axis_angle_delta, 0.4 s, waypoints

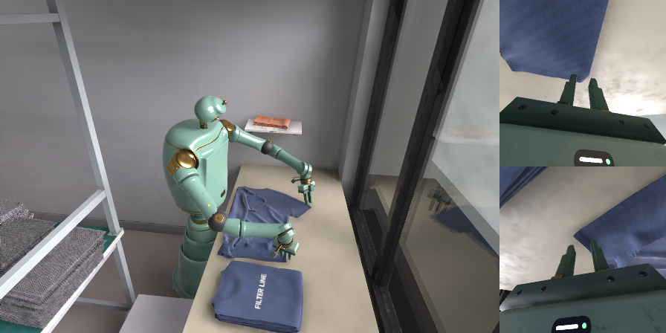R 571 -214 833, 1 32 -95, -99 16 4, 29. L 599 272 834, 25 -18 -95, 48 88 -4, 24. Base. Camera 750 -1274 1877, -29 83 -47, 94 33 1

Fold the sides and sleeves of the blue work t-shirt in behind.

right position: 0.1 0.0 -1.6; rotation: 0.30 -0.08 0.95 0.3
left position: 0.0 0.0 -1.7; rotation: 0.94 -0.13 -0.32 0.1
base: 0.0 0.0 0.0
